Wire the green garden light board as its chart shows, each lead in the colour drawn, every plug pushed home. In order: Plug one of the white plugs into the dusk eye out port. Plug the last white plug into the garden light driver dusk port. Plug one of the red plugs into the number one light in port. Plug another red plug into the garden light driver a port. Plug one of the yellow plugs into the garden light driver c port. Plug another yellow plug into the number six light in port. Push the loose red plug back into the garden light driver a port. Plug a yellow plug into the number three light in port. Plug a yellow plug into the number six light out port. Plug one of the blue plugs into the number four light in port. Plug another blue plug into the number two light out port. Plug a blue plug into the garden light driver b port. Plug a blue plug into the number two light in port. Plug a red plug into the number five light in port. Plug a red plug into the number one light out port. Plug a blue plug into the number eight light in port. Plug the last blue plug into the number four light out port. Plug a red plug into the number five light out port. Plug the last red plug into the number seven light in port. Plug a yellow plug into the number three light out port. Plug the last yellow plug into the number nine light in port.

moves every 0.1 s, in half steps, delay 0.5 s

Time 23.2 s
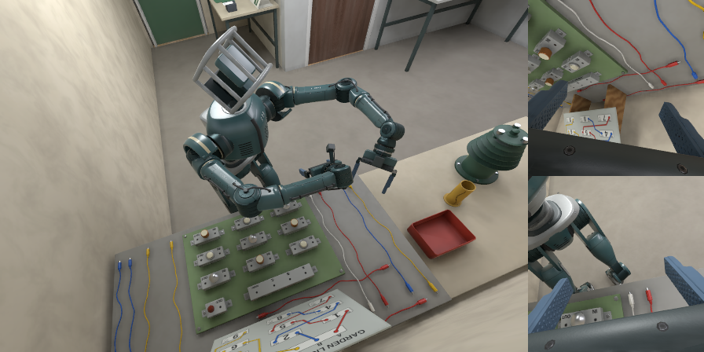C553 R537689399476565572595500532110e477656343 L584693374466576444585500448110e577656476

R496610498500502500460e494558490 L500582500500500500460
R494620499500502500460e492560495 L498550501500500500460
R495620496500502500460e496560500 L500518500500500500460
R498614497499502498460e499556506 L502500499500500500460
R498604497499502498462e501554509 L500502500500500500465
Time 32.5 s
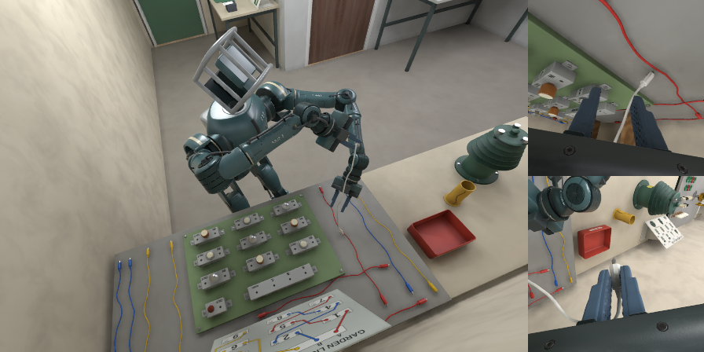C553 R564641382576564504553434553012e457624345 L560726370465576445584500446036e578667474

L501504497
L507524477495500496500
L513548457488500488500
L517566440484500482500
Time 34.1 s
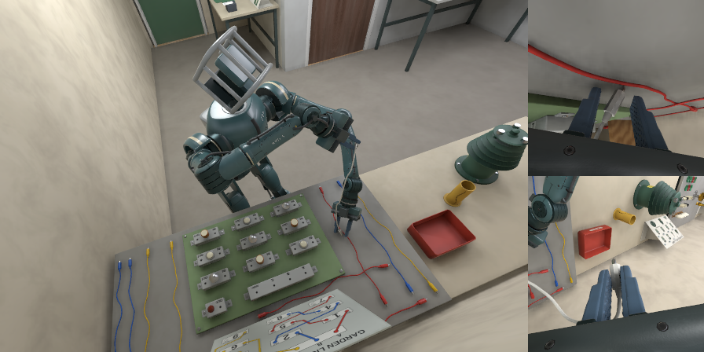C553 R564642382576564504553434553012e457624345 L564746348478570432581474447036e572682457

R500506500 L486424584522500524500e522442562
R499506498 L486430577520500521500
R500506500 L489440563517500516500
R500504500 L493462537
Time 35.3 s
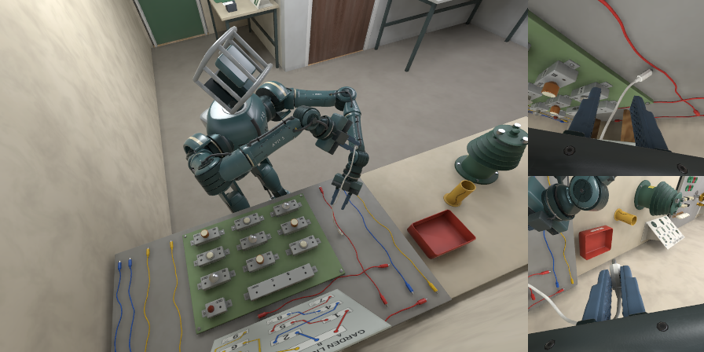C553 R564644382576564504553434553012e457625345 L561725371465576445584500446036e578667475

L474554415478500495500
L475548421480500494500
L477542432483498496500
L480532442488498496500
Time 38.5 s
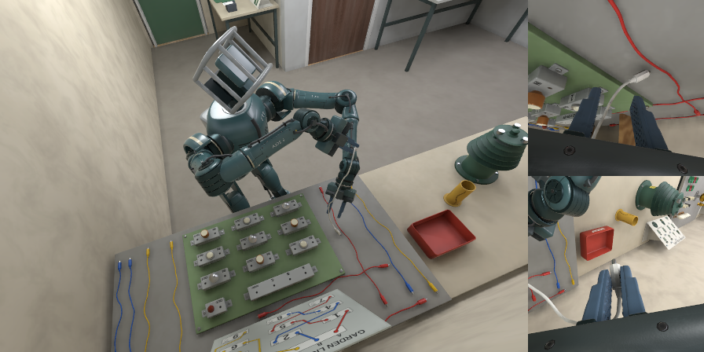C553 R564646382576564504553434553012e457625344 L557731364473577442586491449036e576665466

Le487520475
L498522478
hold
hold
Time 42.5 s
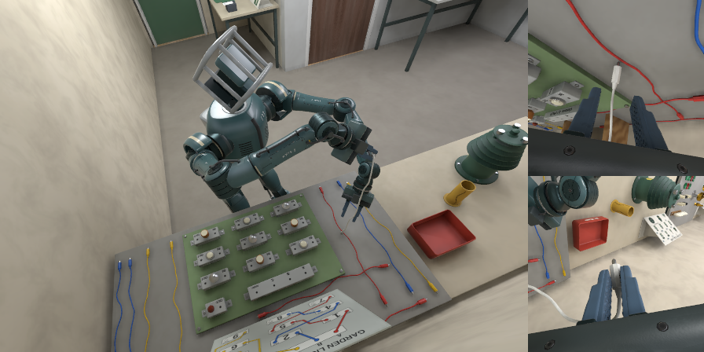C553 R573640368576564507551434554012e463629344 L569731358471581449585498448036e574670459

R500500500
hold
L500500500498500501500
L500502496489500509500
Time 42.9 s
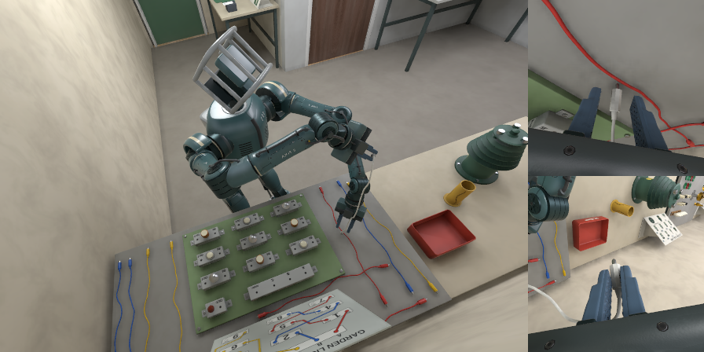C553 R573640368576564507551434554012e462629344 L566743352480589458585495448036e568671447

L498504492482500516464
L500504496486500511500
hold
hold
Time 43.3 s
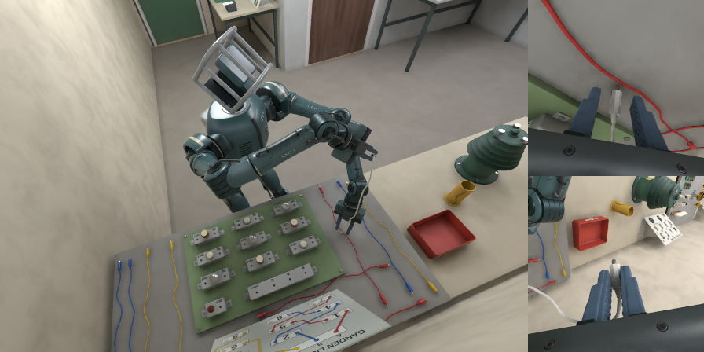C553 R573640368576564507551434554012e462629344 L565744351481589459585494448036e567672446

hold
hold
hold
hold
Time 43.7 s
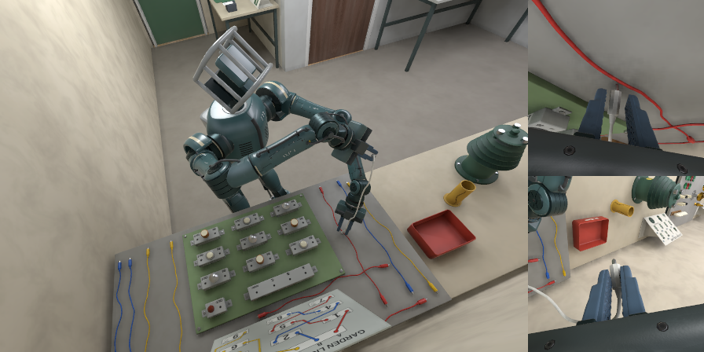C553 R573640368576564507551434554012e462629344 L565745351475583451586496449024e569676449

R498504497 L500496500
R481526477498506504500 L500468500
R460554454495512510500 L500434500
R440576433492518517500 L498402497497496502500e510446517
R431586425489522521500e450504472 L492392491496492505500e507440515
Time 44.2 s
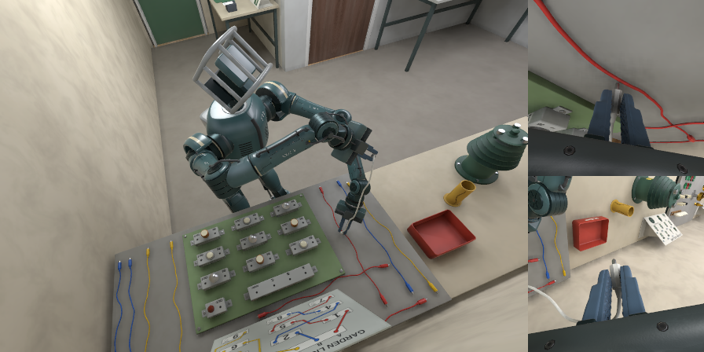C553 R573640368576564507551434554012e462629344 L565744350475583451586496449012e569676449

R428592422487528525500e452500480 L473398472494486509500e499444498
R426592421485532528500e463498485 L453418451490484511500e488458481
R426590419483534529500e472500489 L440452436490484511500e477476463
R426588419482536528500e480500494 L435480432491486508500e471490452
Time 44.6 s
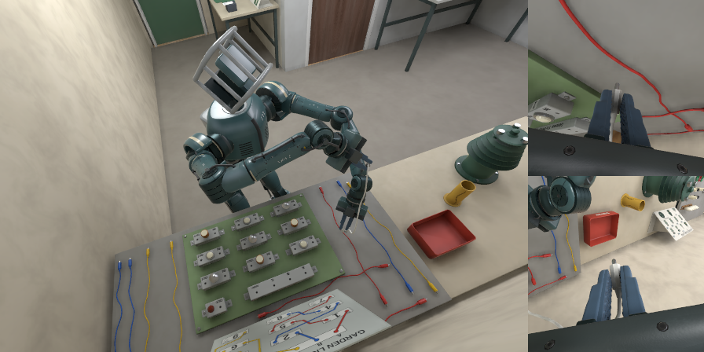C553 R567647361574568501557437553012e459630341 L565735350475583450586496449012e570673450

R426590421482538528500e488502496 L438498437494490506500e469500449
R426588421480538529500e494504494 L450502449e469502453
R424586422479536527500e500510493 L471504468
R423588421478536525500e502516492 L490502487
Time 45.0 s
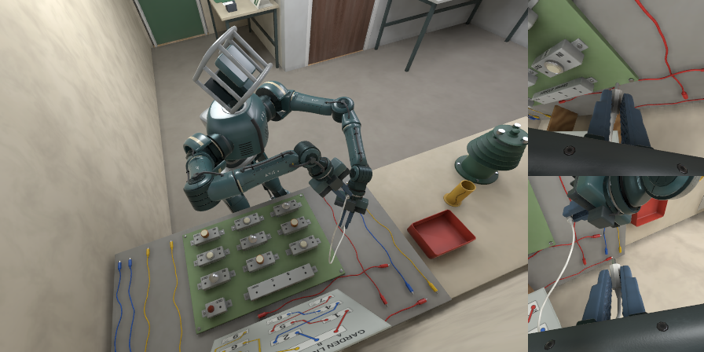C553 R552666345558579480577454545012e449631336 L558716343475578443591498458012e570661450

R424586422479532523500e502520492
R426584426480530522500e504524491
R428582429483526518500
R435576432487520513500e490548476
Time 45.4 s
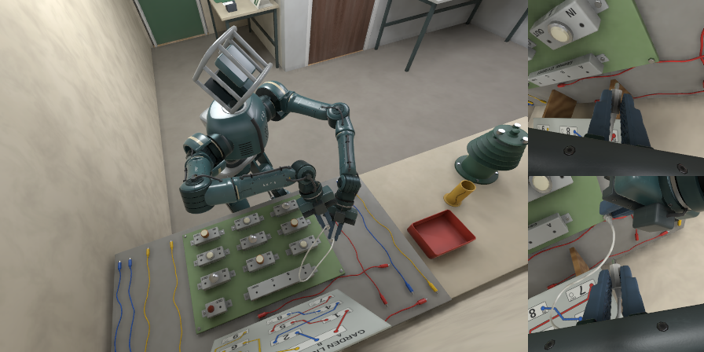C553 R537685328533583456594476526012e445631335 L546715331476576440593501463012e563660440

R445566442491514508500e478556471
R458552455496508505500e472556473
R475530475e481536484
hold
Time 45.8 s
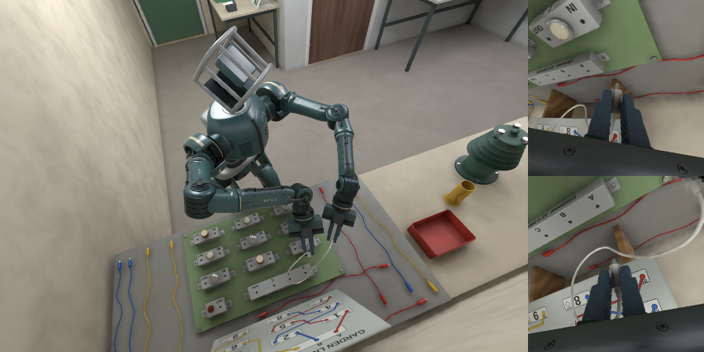C553 R523700314511580441599492509012e446636333 L546715331476576439593500463012e562661438

hold
hold
hold
R500500500 B499496495
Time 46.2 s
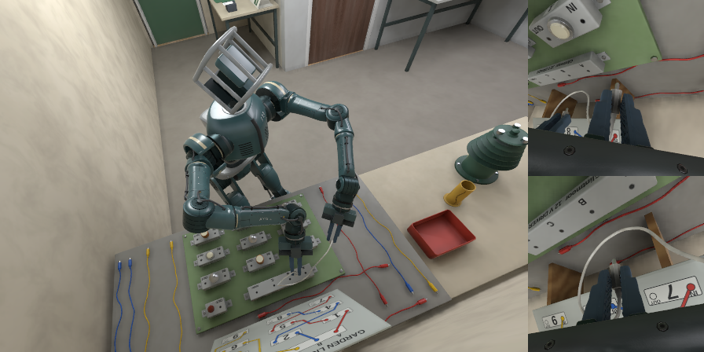C553 R511714302499576435600500498012e442646328 L546715331476576439593500463012e562661438

B498490484
B496483472
B495476462
B494471454
B493467448
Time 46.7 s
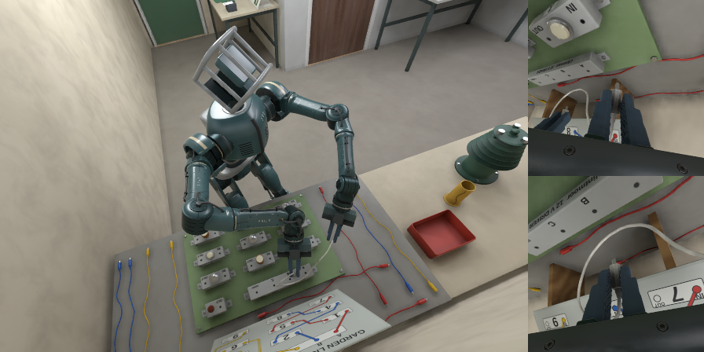C553 R510716301498576435600500497012e441648327 L546715331476576439593500463012e562661438

B492466445
B492467446
B492469450
B494473456
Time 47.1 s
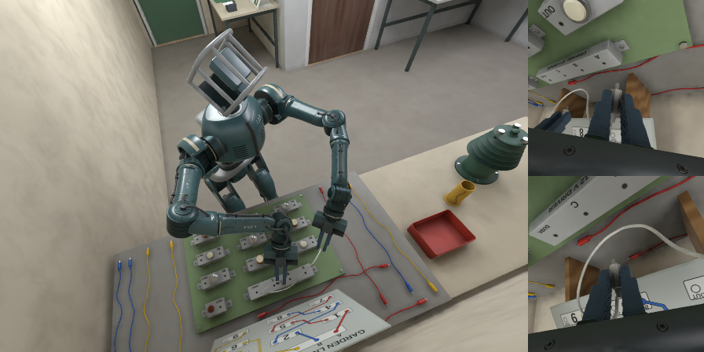C553 R498716295495576435600500492012e427648324 L536715323472576441591501458012e556661427

L501500502498500501500 B495478464
B497485475
B498493488
hold
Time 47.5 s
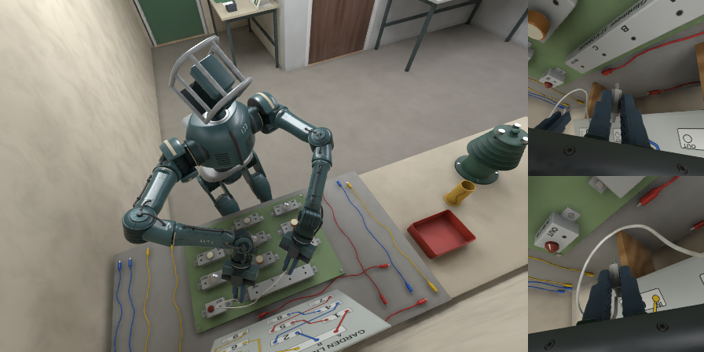C553 R457716281484576437597500475012e396648322 L499715302463576447582500443012e539661404

hold
hold
hold
hold
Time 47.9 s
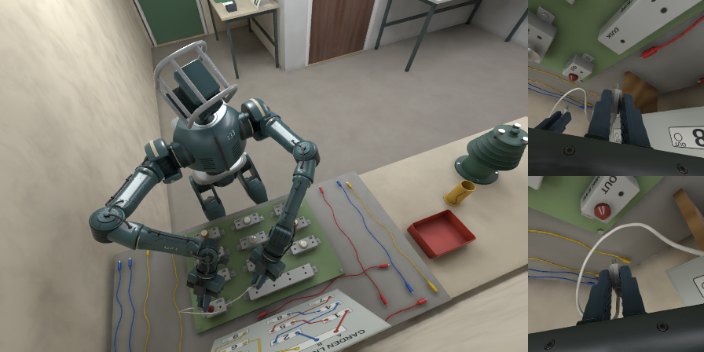C553 R431716276478576439594500465012e374648324 L475715292457576450576500435012e525661389

hold
R523514511 L506530501
R544528522 L510560501
R556542526 L510576501500498500500
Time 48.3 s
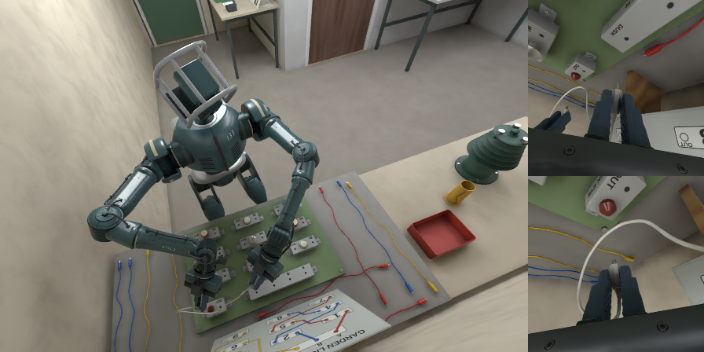C553 R430716276477576439593500465012e373648324 L474715292457575450576500435012e525661389

R552548524 L506564499
R534554517500498500500e546524495 L500540500
R517552508
R504534502
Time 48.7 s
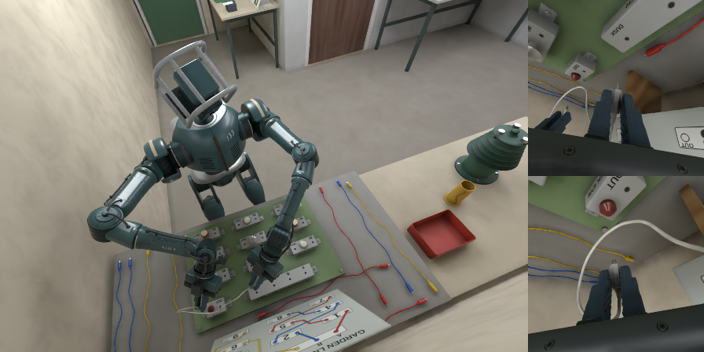C553 R431717277477576439593500464012e375648323 L474717293457575451575500434012e525662389

R501514502
hold
hold
hold
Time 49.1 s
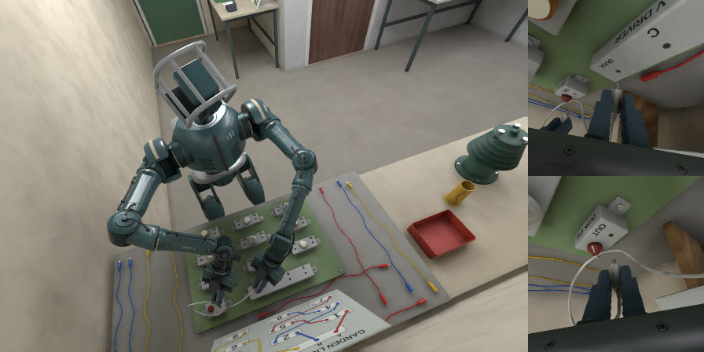C553 R441725282477576439593500464012e386653322 L475730292457575450576500435012e525670388

hold
R496510493498500501500 L493502497480500510500e520514513
R491520489496500500500 L490502495463500520500
R493520493 L494502499470500516500
R498514497
R500512500
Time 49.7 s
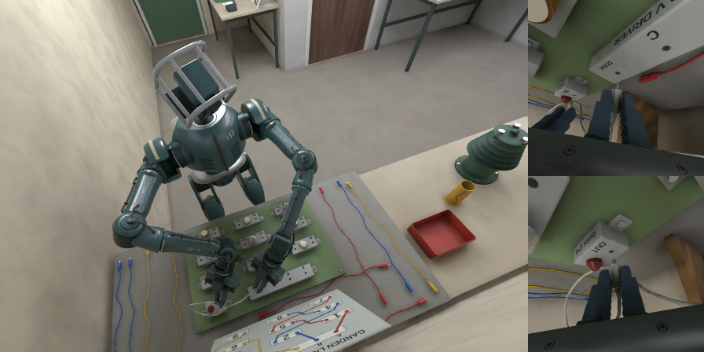C553 R442731282477576439594500465012e387655322 L476730293457576450576500435012e525670388

R501512502502500499500
R501508502
hold
hold
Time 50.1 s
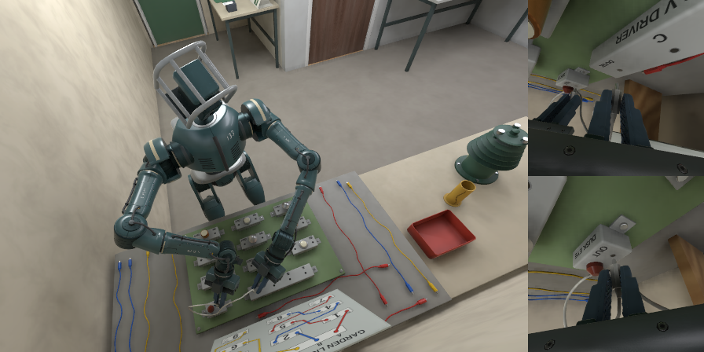C553 R441734281477574437594500465012e387657321 L474731292451562438576496436012e530675392

hold
hold
hold
L502500499
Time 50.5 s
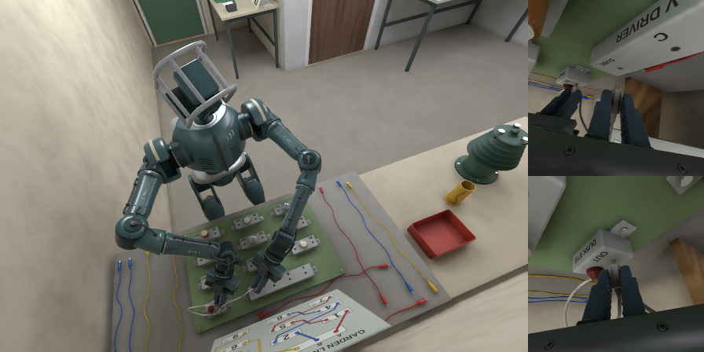C553 R441735280477574437594499465012e388658321 L474730292451561438576495435012e530675392

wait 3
R501512502504500500500
R502518503
R502524503506500499500
R501526506
hold
R501518506
hold
hold
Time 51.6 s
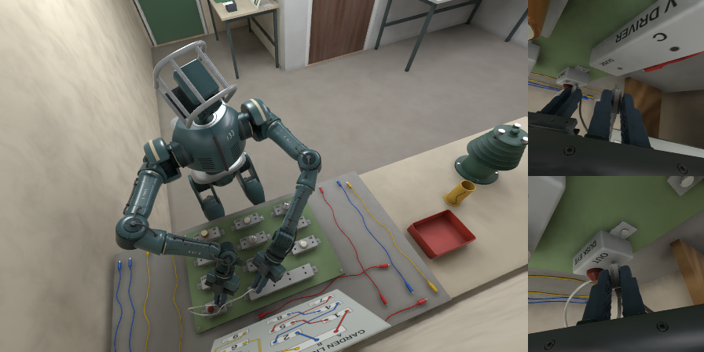C553 R441736280477575438594500465012e388659321 L474730292451561438576495435012e530675393

R501506502502498499500
R500498500500498500500
R500496500500500500500
hold
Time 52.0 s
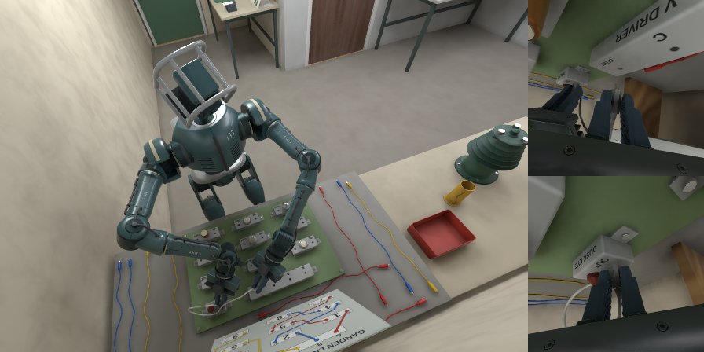C553 R441737280477575438593500464012e388660321 L474730292451561438576495435012e530675392

hold
hold
R500498500498500501510 L501512502499500503500
R500500500498500501509 L501524502500500504500
L501526502
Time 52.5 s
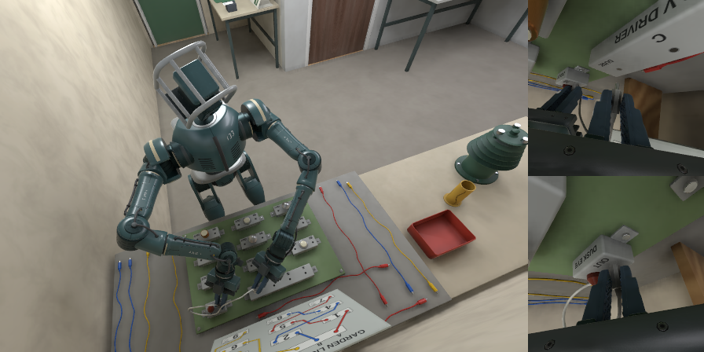C553 R441737280477574437594500465012e388659321 L475731292451561438576495435012e530676393

R500504500 L500518500
L498512501502500499500
L500510500
L500510500
hold
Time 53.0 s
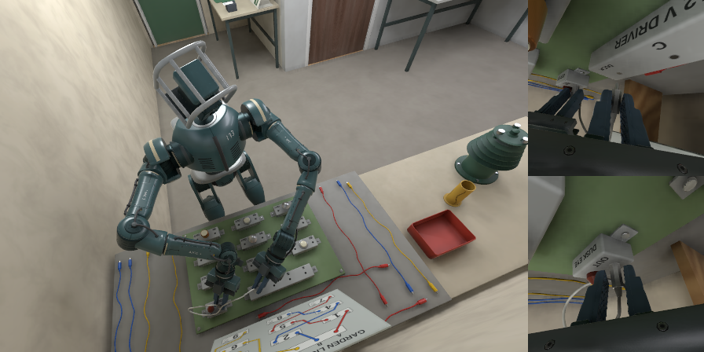C553 R441737280477574437594500465022e388659321 L475733292450561438576497435012e530678393

hold
hold
hold
hold
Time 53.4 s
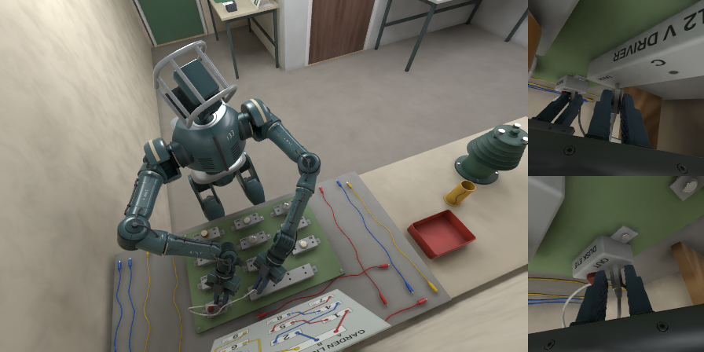C553 R441737280476574437594500465021e388660321 L475735292450561438576497436012e530680393

hold
L500492500
L500478500
L499476498500500500500
R500500500
Re503496501
hold
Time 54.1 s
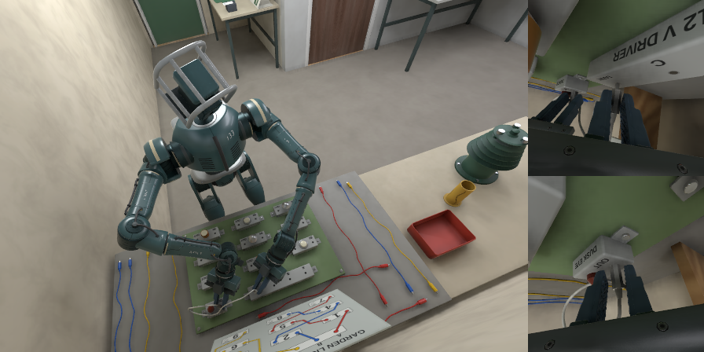C553 R441737281476574437594500465021e388660321 L475735292450561438576497435012e530680393

hold
L501508502501500502500
L504516502502500503500e499508503
L503516501e497508499
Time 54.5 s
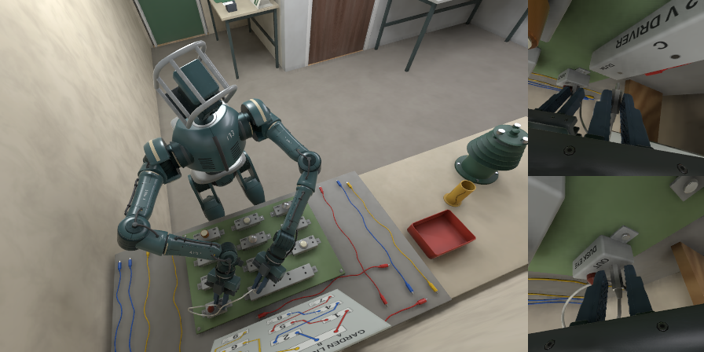C553 R441737280476574437594500465021e388660321 L474732292450561438576497435012e530678393

L500512500
L498512501502500499500
L501510502
L503510501
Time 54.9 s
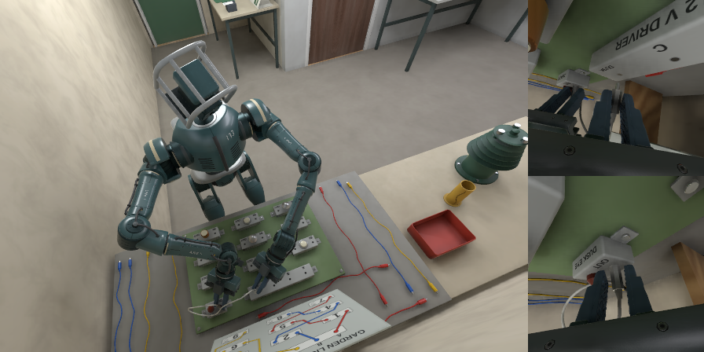C553 R441737280476574437594500465021e389659321 L475733292450561439576498435012e530679393

L503508501502500499500
hold
hold
L503514501503500498500
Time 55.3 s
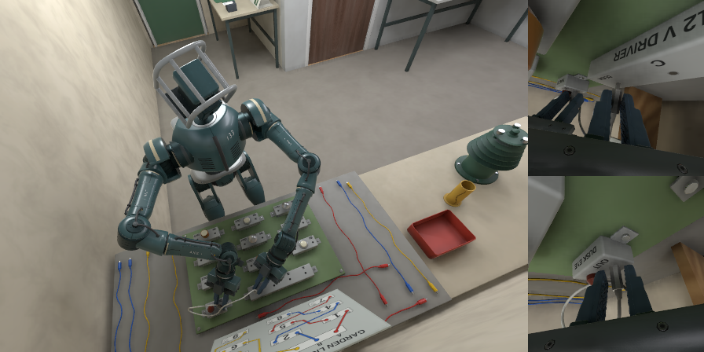C553 R441737280476574437594500465021e389659321 L475735292449561439576499435012e530680393

L504520502504500495500
L504526502
L505528504505500497500
L505528504507500496500
L505528504
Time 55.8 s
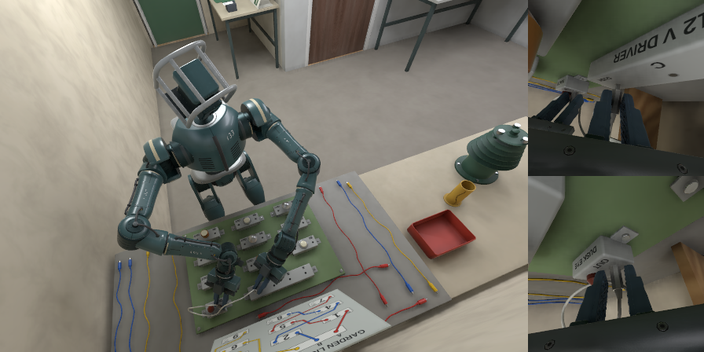C553 R441737280476574437594500465021e389659321 L475736292449561439576499435012e530680393

hold
hold
L505532504
L507534503509500495500
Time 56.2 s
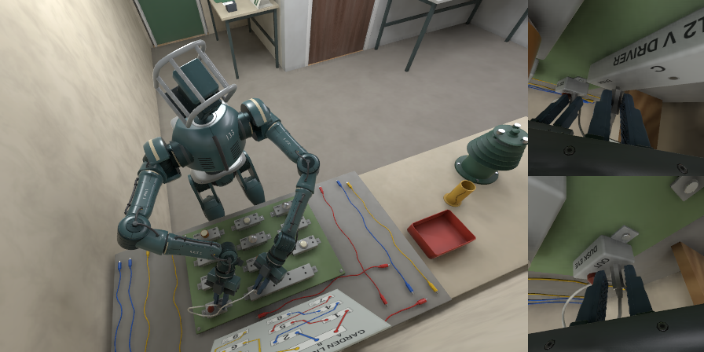C553 R441737281476574437594500465021e389659321 L475736292449561439576499435012e529681393

hold
L504526502
hold
hold
L502512499502498499500
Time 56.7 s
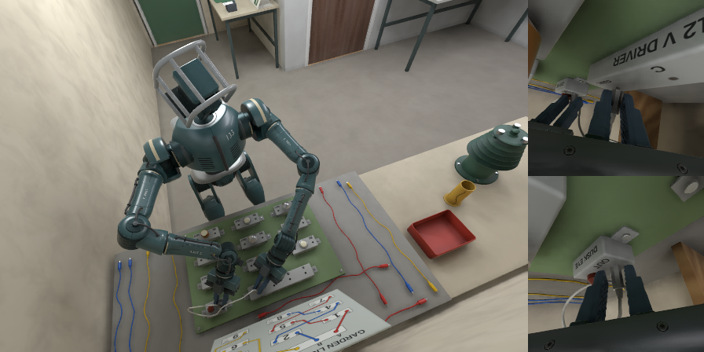C553 R441737281476574437594500465021e389659321 L475737293450562440576499435012e529681393

L501498497497498502500
L500496496
hold
hold
hold
